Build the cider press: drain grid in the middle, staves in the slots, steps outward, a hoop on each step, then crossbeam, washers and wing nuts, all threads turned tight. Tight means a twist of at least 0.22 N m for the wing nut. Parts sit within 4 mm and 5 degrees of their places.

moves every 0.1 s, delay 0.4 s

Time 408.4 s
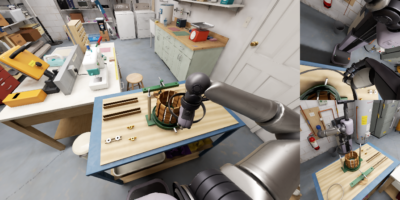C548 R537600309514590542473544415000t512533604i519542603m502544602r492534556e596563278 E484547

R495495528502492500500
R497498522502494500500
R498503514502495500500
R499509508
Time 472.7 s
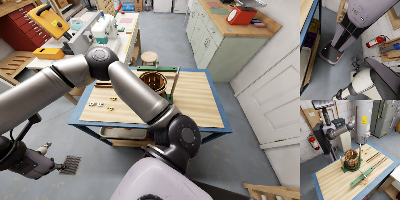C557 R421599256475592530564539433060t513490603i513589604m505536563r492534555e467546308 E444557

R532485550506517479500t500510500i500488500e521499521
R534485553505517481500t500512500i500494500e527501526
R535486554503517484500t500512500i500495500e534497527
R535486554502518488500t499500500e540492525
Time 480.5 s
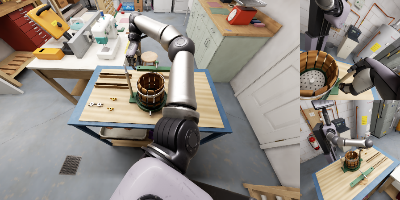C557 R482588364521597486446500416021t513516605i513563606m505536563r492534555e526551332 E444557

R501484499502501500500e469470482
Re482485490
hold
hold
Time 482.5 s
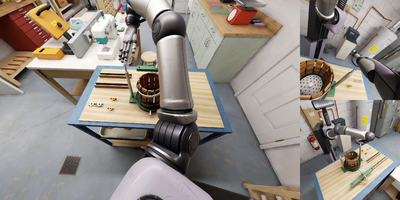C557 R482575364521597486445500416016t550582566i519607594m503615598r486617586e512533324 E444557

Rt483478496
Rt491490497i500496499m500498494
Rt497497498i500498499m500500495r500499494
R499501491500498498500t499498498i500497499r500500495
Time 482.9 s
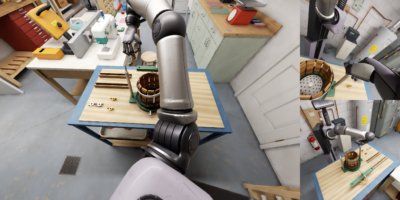C557 R482575364521597486445500416000t528549572i514545606m505538571r491536571e512533324 E444557

R498504477499495495500t499499499
R495510463501492489500t499499499i500501500
R493517453505488483500t499500499i500501500
R491525451511486479500t499500499
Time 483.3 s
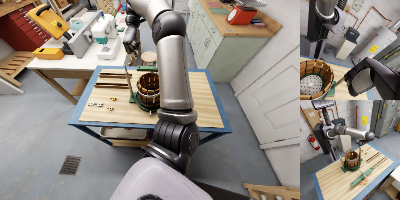C557 R482575363523596486446501416000t520537569i514540605m505537563r491533556e512533324 E444557

R490534454516486478500
R490543460519488480500i500501501
R491552466521489482500
R493558470522490485500t499501500
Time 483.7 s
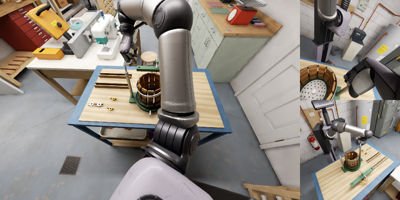C557 R480581350539592494457513410000t519536568i515538604m505537562r491534555e511524316 E444557

R497561474524489487500e457496474
R500560477524489490500e454501474
R504556481523489491500
R506546488519491494500
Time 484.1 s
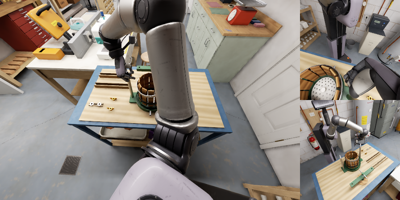C557 R478597339558578522477543413000t518537568i515539604m505537562r491534555e501517306 E444557

R509533497512494496500
R509519503506497499500
hold
hold
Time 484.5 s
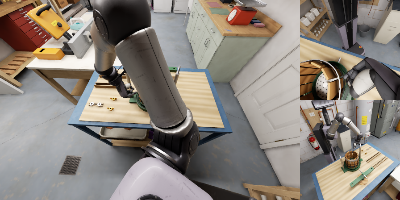C557 R480617334563560549494567426000t517537568i515540604m505537562r491534555e485519298 E444557

hold
hold
R502499501
R505498504
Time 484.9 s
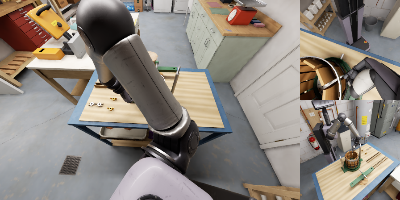C557 R482621335562557554497571429000t517537568i515540604m505537562r491534555e482521297 E444557

R507497506
R507495505
R504492503
R502490501i500499500
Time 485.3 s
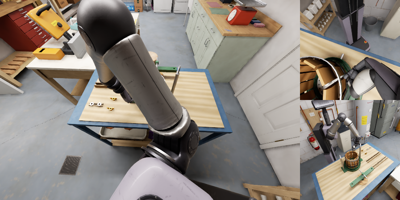C557 R482621335562557554496571429000t517537568i515540604m505537562r491534555e482521298 E444557

R501488499
R500488499
R500488498i500499500
R500488499
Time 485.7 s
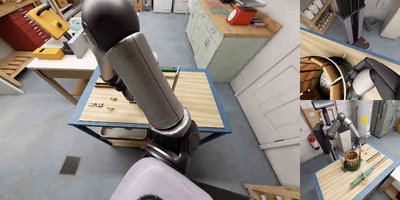C557 R484619337562557554496571429000t517537568i515541605m505537562r491534555e484520298 E444557

hold
hold
hold
hold
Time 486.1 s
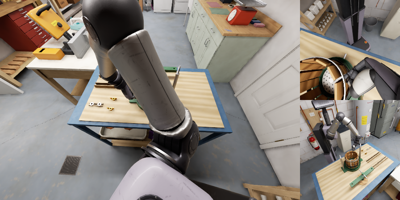C557 R484615337562557554496571429000t517537568i515540605m505537562r491534555e486517296 E444557

R500499499
Ri499499500
R500499500
hold
hold
R501499499
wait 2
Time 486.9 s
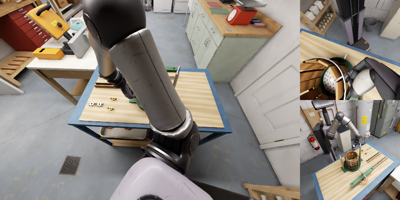C557 R484614337562557554496571429000t517537568i514540605m505537562r491534555e487517296 E444557

R500497499i500498499
R500495499
R500494499
R500494499
hold
Ri500499500
hold
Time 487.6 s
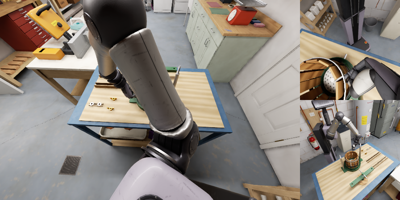C557 R484613337562557554496571429000t517537568i514540604m505537562r491534555e487516296 E444557

hold
R501497499
R501495499
R501493499
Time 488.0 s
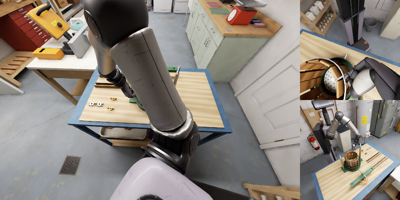C557 R484612337562557554496571429000t517537568i514540605m505537562r491534555e488516295 E444557

R500494499
Ri500501500
R499497499
hold
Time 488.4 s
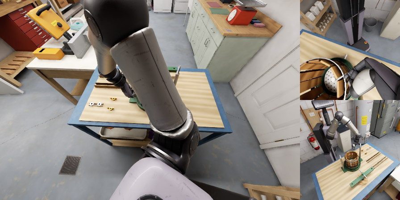C557 R484612337562557554496571429000t517537568i514540604m505537562r491534555e488516295 E444557

R500499499
Ri500501500
hold
Ri500501500
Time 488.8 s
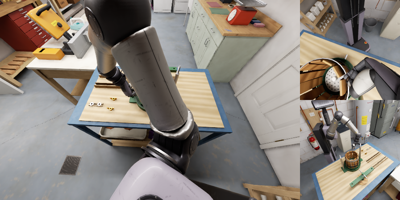C557 R484610337562557554496571429000t517537568i515539604m505537562r491534555e489515295 E444557

Ri500501500
R500499499
R501499500i500501500
Ri499503501
R501499500
Ri500501501
Ri500501501
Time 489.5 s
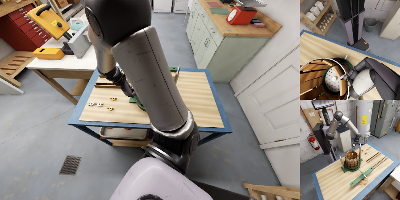C557 R484610337562557554496571429000t517537568i515538604m505537562r491534555e489515295 E444557

Ri500501500
hold
R501499500
R502499500
R502499501i500501500
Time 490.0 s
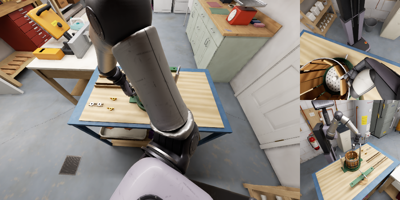C557 R485610338562557554496571429000t517537568i515540605m505537562r491534555e489515295 E444557

R501500500
hold
hold
hold
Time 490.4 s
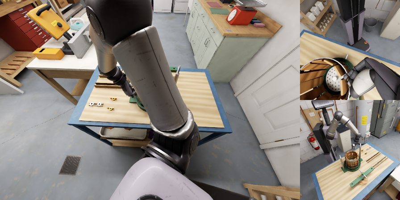C557 R485610338562557554496571429000t517537568i515538604m505537562r491534555e489515295 E444557

R500503499
R500507499
R500510499i499502501
R499511499
R500511499i499503501
